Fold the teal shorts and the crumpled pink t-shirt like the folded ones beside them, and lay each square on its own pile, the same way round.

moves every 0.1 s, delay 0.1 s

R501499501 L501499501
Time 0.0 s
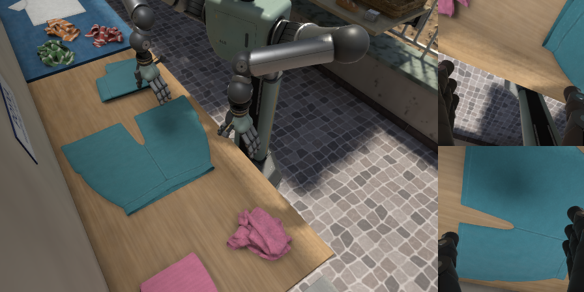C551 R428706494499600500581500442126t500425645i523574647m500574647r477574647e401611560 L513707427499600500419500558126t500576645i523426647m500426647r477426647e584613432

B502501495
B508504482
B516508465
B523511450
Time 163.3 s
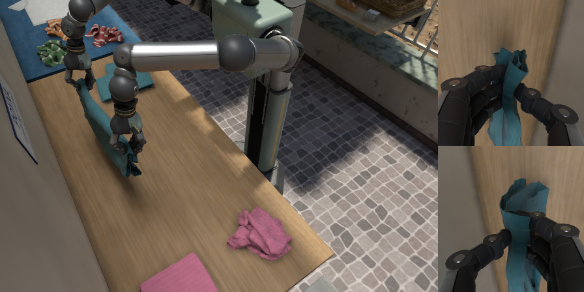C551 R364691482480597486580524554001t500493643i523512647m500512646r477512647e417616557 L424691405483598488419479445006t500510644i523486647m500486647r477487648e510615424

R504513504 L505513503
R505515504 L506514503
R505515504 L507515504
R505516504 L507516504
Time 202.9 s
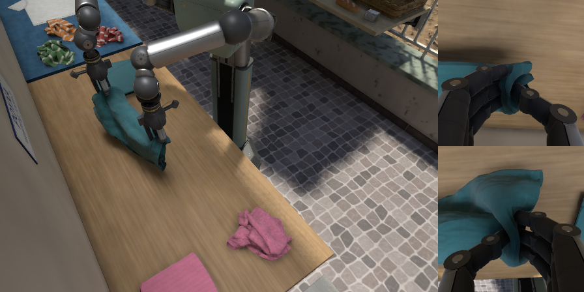C551 R380703492500600500444500583003t500491643i523512647m500511645r477512647e371612564 L444702427500600500556500417005t500507643i523488647m500484646r477485648e509617462

hold
hold
hold
hold
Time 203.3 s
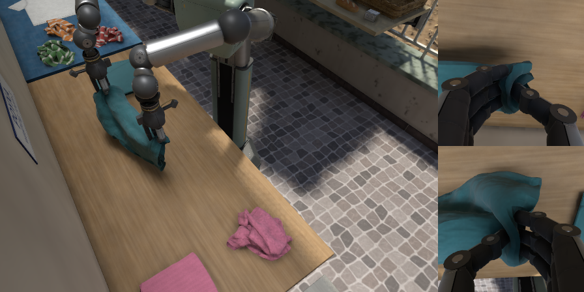C551 R381702492500600500444500583003t500491643i523512647m500511645r477512647e371612564 L444702427500600500556500417005t500507643i523488647m500484646r477485648e509617462

hold
hold
hold
hold
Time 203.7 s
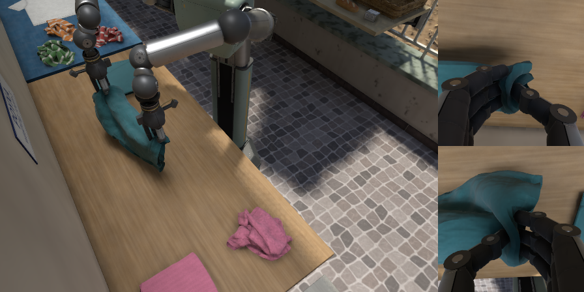C551 R381702492500600500444500583003t500491643i523512647m500511645r477512647e371612564 L444702427500600500556500417005t500507643i523488647m500484646r477485648e509617462

hold
hold
hold
hold
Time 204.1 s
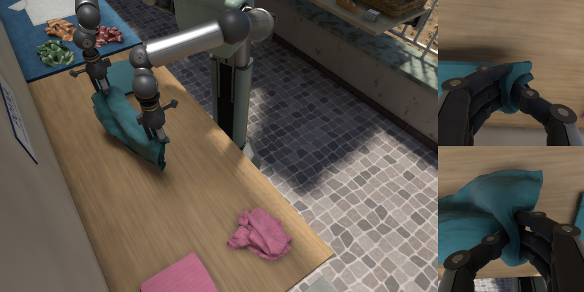C551 R381702492500600500444500583003t500491643i523512647m500511645r477512647e371612564 L444702427500600500556500417005t500507643i523488647m500484646r477485648e509617462

hold
hold
hold
hold
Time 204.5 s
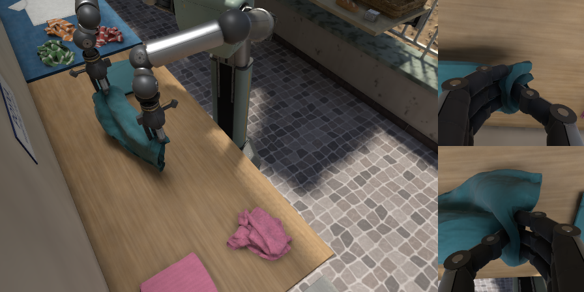C551 R381702492500600500444500583003t500491643i523512647m500511645r477512647e371612564 L444702427500600500556500417005t500507643i523488647m500484646r477485648e509617462

hold
hold
hold
hold
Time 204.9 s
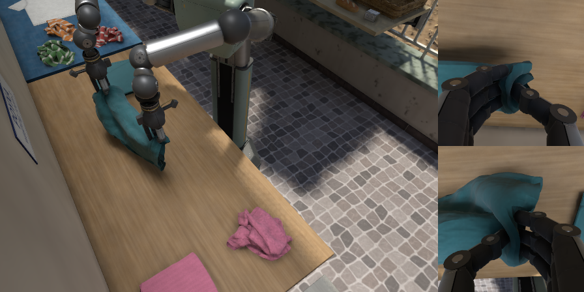C551 R381702492500600500444500583003t500491643i523512647m500511645r477512647e371612564 L444702427500600500556500417005t500507643i523488647m500484646r477485648e509617462

hold
hold
hold
hold
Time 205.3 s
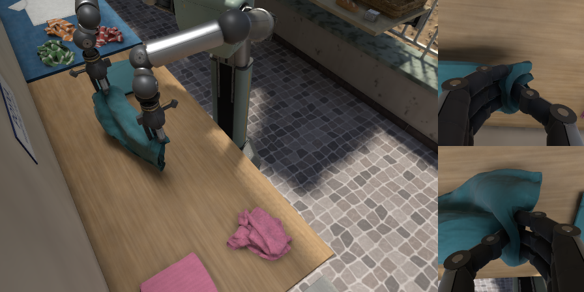C551 R381702492500600500444500583003t500491643i523512647m500511645r477512647e371612564 L444702427500600500556500417005t500507643i523488647m500484646r477485648e509617462

hold
hold
hold
R502505503 L504505501
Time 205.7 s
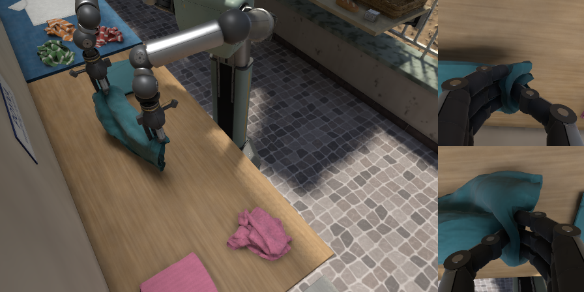C551 R381702492500600500444500583003t500491643i523512647m500511645r477512647e371612564 L444702427500600500556500417005t500507643i523488647m500484646r477485648e509617462

R503512505 L506512501
R504518506 L508518501
R505520507 L509521502
R508523509 L511523504
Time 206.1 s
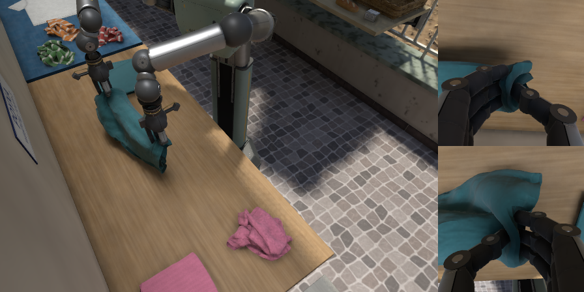C551 R381707493500600500444500583003t500491643i523512647m500511645r477512647e369615565 L445707428500600500556500417005t500507643i523488647m500484646r477485648e511619460

R510523510 L513524506
R513523511 L516523508
R515522512 L518522509
R516520513 L518520509
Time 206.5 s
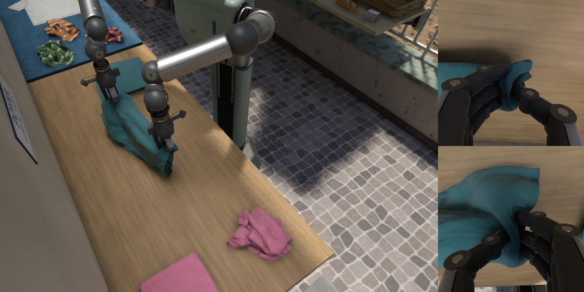C551 R385718497500600500444500583003t500491643i523512647m500511645r477512647e366620565 L450718430500600500556500417005t500507643i523488647m500484646r477484648e517624456

R516517513 L518517509
R514513511 L517513509e512504496
R512510509 L514510508e510502497
R507505506 L509504504
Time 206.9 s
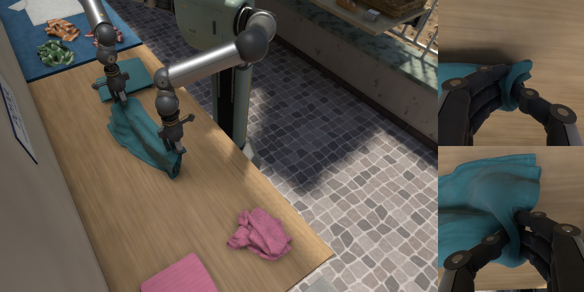C551 R392726501500600500444500583003t500491643i523512647m500511645r477512647e365623564 L457726434500600500556500417005t500507643i523488647m500484646r477484648e524627454

L504501501
hold
hold
hold
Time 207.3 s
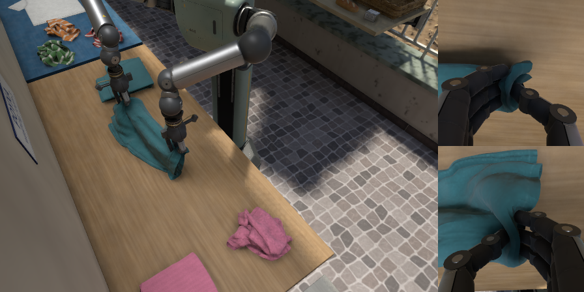C551 R393727502500600500444500583003t500491643i523512647m500511645r477512647e365624564 L458727435500600500556500417005t500507643i523488647m500484646r477484648e525627453

B499502499
B492507494
B481516486
B469526477
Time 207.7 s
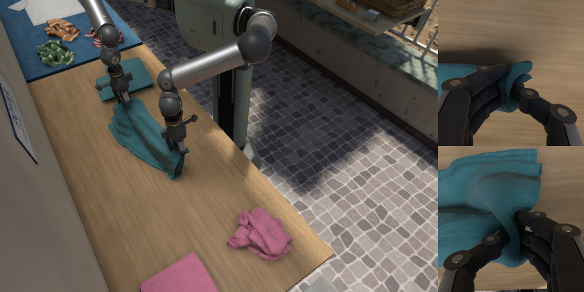C551 R394728503501600500444500583003t500491643i523512647m500511645r477512647e366624565 L458728435501600500555500417005t500507643i523488647m500484646r477484648e526627453

B461533471
B457537467
B457537467
R498500500 L500501498 B460534469
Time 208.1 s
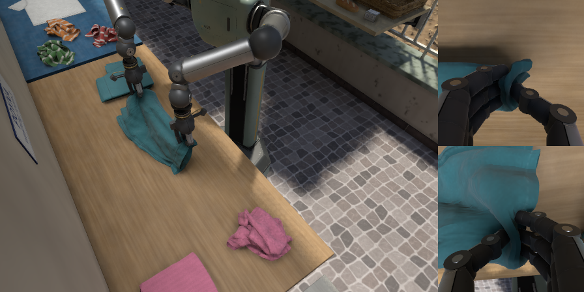C551 R408727518500600499451500587003t500491643i523512647m500511645r477512647e385624582 L467727446500600500548500412005t500507643i523488647m500484646r477484648e535627457

B466528474
B477520482
B488510490
hold
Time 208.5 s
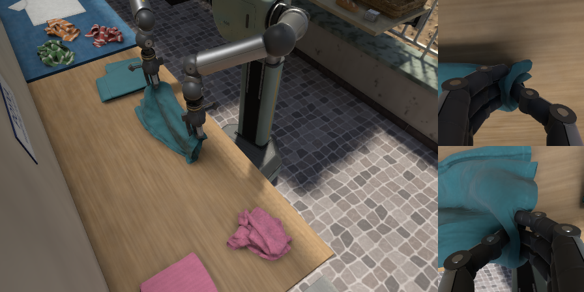C551 R423727531500600500458500591003t500491643i523512647m500511645r477512647e404624596 L476727454500600500541500409005t500507643i523488647m500484646r477484648e543627461

hold
hold
hold
hold
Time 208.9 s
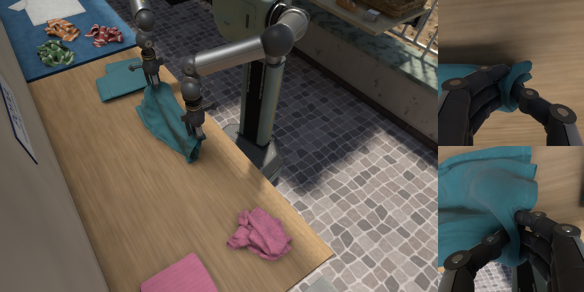C551 R422728531501600500459500591003t500491643i523512647m500511645r477512647e405624597 L474728454501600500541500409005t500507643i523488647m500484646r477484648e543627461

hold
hold
hold
hold
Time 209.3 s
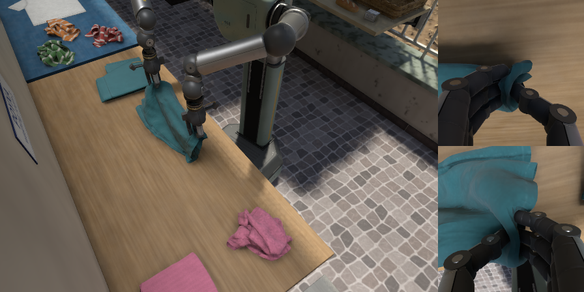C551 R423727532500600500459500591003t500491643i523512647m500511645r477512647e405624598 L475727455500600500541500409005t500507643i523488647m500484646r477484648e544627461

R501499501 L501499501500500500500
hold
R503500503 L504500502
R506503505 L507503504
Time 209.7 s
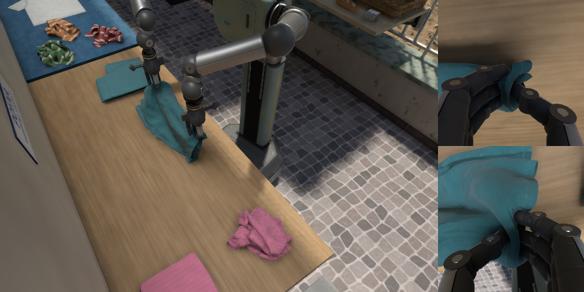C551 R423728532500600500459500591003t500491643i523512647m500511645r477512647e405624597 L475728455500600500541500409005t500507643i523488647m500484646r477484648e544627461

R509506507500499500500 L510506506
R512508509 L513508508500499500500
R514510510 L516509509
R516512511 L518511510500499500500
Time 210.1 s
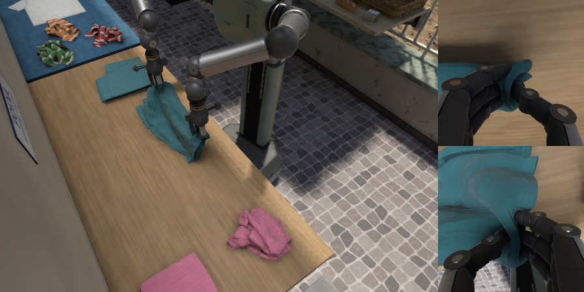C551 R427731534500600500458500591003t500491643i523512647m500511645r477512647e404626598 L479731458500600500541500409005t500507643i523488647m500484646r477484648e548629459

R517513512500499500500 L519513510
R518514513 L520514511499499500500
R519515514501499500500 L521515512499498500500
R519516515 L522515512
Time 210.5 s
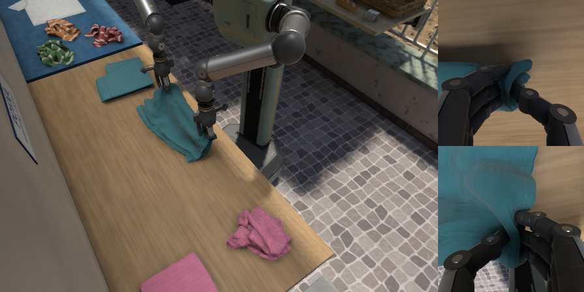C551 R433736538500600499457501590003t500491643i523512647m500511645r477512647e403629597 L486736462500600500542500409005t500507643i523488647m500484646r477484648e552631457

R519517514 L522516512500499500500e510507496
R520517514 L522517512e510507496
R520516514 L522516511e510509496
R520516513 L521516511e510510496
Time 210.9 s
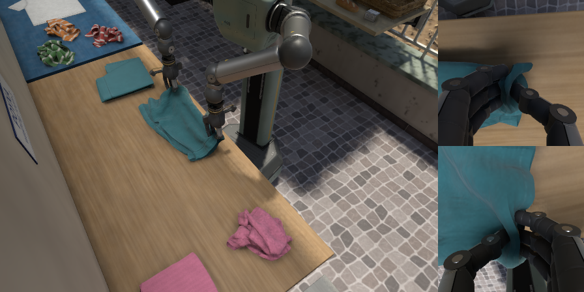C551 R441744544500600500457500590003t500491643i523512647m500511645r477512647e403633594 L494744467500600500544500410005t500507643i523488647m500484646r477484648e558635455

R519516512 L521516510e508509497
R517514511 L520515509e510512496
R516513510 L518513508e512518495
R515512510 L516512507e511517496
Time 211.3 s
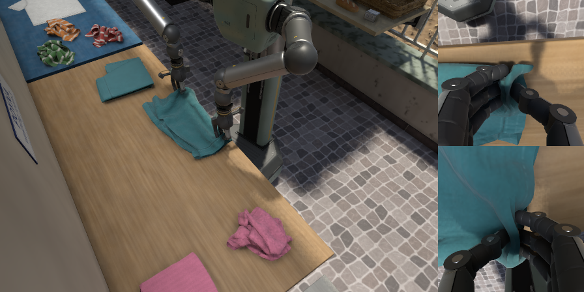C551 R450752549500600500457500590003t500491643i523512647m500511645r477512647e403639588 L503752472500600500544500410005t500507643i523488647m500484646r477484648e564641453

R514511508 L515511506e507512498
R511509507e503507490 L512509505
R508505506e502503493 L509505504
R504502504e501501496
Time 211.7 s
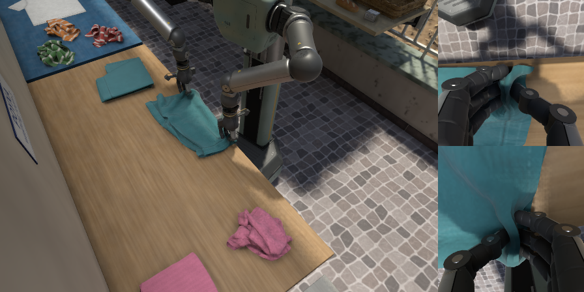C551 R455756551500600500457500590003t500491643i523512647m500511645r477512647e404642585 L508756474500600500544500410005t500507643i523488647m500484646r477484648e566645452

hold
hold
hold
R502499504501499499500 L504500501500500499500
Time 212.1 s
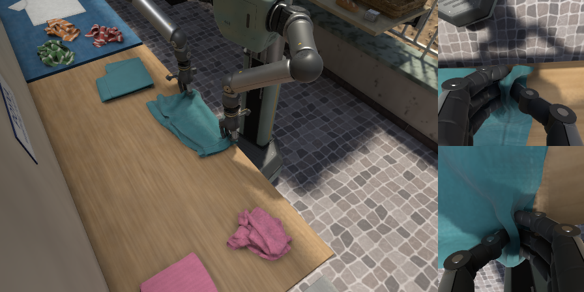C551 R456756551500600500456500590003t500491643i523512647m500511645r477512647e404642584 L509756475500600500544500410005t500507643i523488647m500484646r477484648e567645452

R505499505502499498500 L507499503501500499500
R508499507502500497500 L510499505501500498500e505504499
R509498508503500496500 L511498506501500498500e504507500
R510498509504500495500 L512498507501500498500e505508500
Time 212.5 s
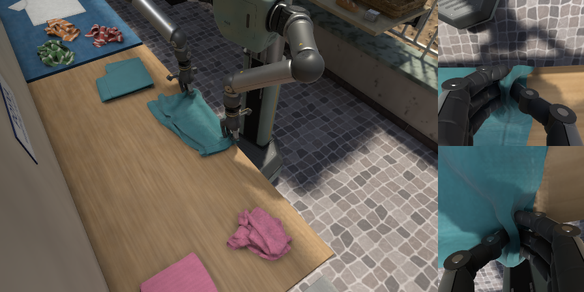C551 R458756553503600502456500590003t500491643i523512647m500511645r477512647e404643584 L511756476501600501544501410005t500507643i523488647m500484646r477484648e568645452

R510498509504500495500 L512498507501500497500e505506499
R510498509503500496500 L512498507
R509499508503500496500 L511498507500500498500
R508499507503500496500 L509498505501500498500
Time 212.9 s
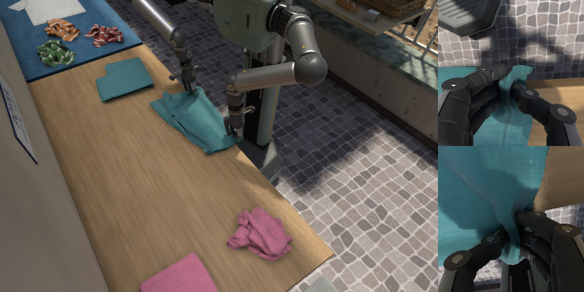C551 R462756556510599506456499590003t500491643i523512647m500511645r477512647e404644585 L516756479504600503544501410005t500507643i523488647m500484646r477484648e571648452

R506498506503500497500 L507498504501500498500
R504499504 L505499502
hold
R500499502
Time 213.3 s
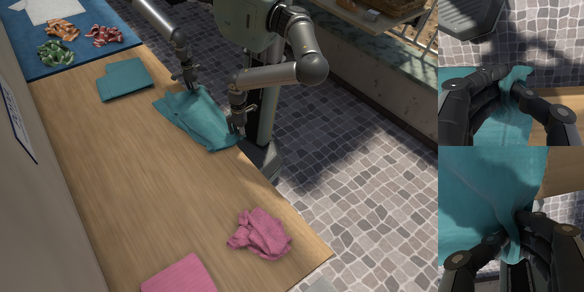C551 R465755558514599510456497590003t500491643i523512647m500511645r477512647e403644585 L518756481505600504544501410005t500507643i523488647m500484646r477484648e572648452

hold
hold
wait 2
R497500501 L499499499
R495501500499499501500 L497500497
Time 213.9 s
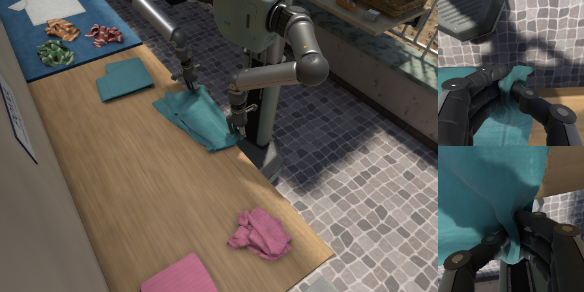C551 R465756557514599510456497590003t500491643i523512647m500511645r477512647e403644586 L518756481506600504544502410005t500507643i523488647m500484646r477484648e572648451

R493501499 L495500495499500500500
R491501498499500502500 L493500495
R490502498 L492500495
R490502498499500502500e497505506 L493501494499500501500
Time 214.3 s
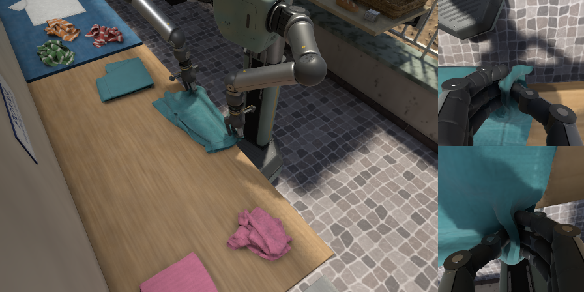C551 R462756556512599508456498590003t500491643i523512647m500511645r477512647e403644587 L515756479505600504544501410005t500507643i523488647m500484646r477484648e570648452

R491501499e497508507 L494501495
R493501500500500502500e497508505 L496500496
L498499497
hold
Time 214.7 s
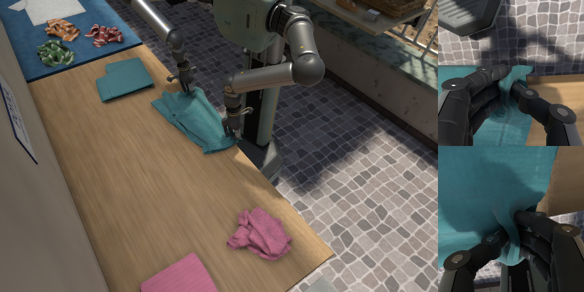C551 R459757555511599507456498590003t500490643i523512647m500511645r477512647e402647589 L513757477504600504543501410005t500507643i523488647m500483646r477483648e569648451

Lm500518493
R499499502
hold
Rt500491502i500504500m500505502r500504500
R499500502t500486502i500508500m500510503r500507500 Lm500518493
R499500502t500481501i500511500m500516502r500510499
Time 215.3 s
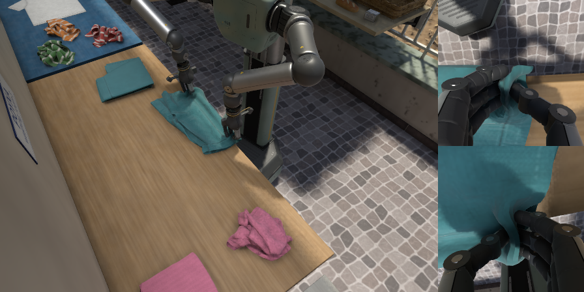C551 R459757555510599507456498590005t500489644i523513647m500511645r477512647e402647589 L513757477504600504543501410005t500506642i523488647m500483646r477483648e569648451

R500500501499500500500t500481500i500511500m500514501r500512500
Rt500488500i500511500m500511500r500512500
Rt500491500i500511500m500509499r500512500
Rt500493500i500510500m500509499r500511500
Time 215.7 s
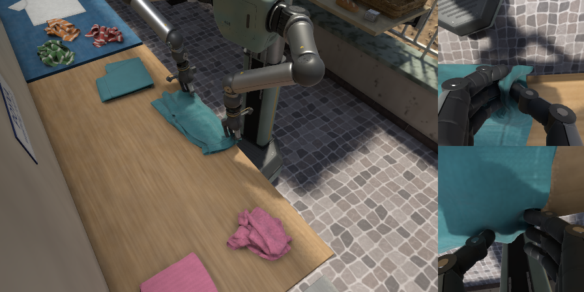C551 R459757555510599506456499590039t500470645i523525647m500527647r477525647e402647589 L513757477504600503544501410005t500506642i523488647m500483646r477485648e569648452

Ri500507500
hold
hold
hold
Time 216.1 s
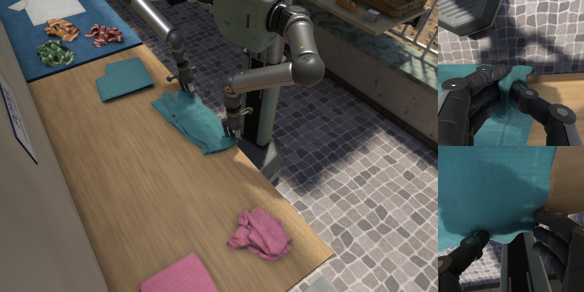C551 R459757555510599507456499590053t500464645i523535647m500535646r477535647e402647589 L513756477505600503544501410005t500506642i523488647m500483646r477485648e569648451

hold
hold
hold
hold
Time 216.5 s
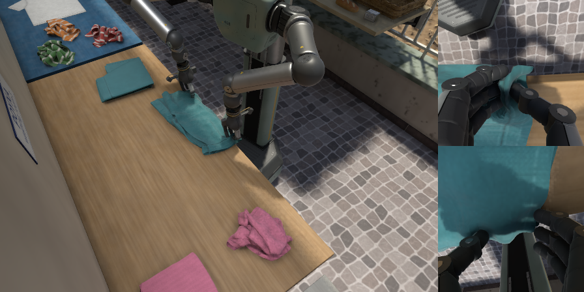C551 R459757555510599507456499590054t500464645i523535647m500536646r477535647e402647589 L513756477505600503544501410005t500506642i523488647m500483646r477486648e569648452

hold
R500496501
R500490501
R501485500
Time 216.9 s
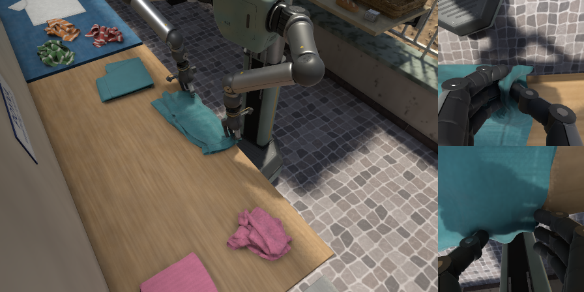C551 R459757555510599507456499590054t500464645i523535647m500536646r477535647e402647590 L513756477505600503544501410005t500506642i523488647m500483646r477486648e569648452

R501481500
R500480501500499501500
R498479499499498501500
R497479496499498501500
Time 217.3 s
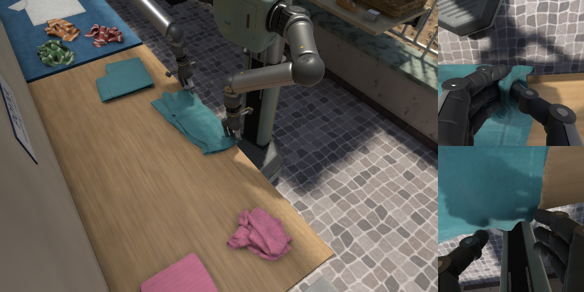C551 R458749555510599506456499590055t500463645i523535647m500536646r477535647e402642591 L513756477505600503544501410005t500506642i523488647m500483646r477486648e569648451

R493480492499498502500
R491481489498497503500
R490484487498497502500e504485500
R489487487499498502500
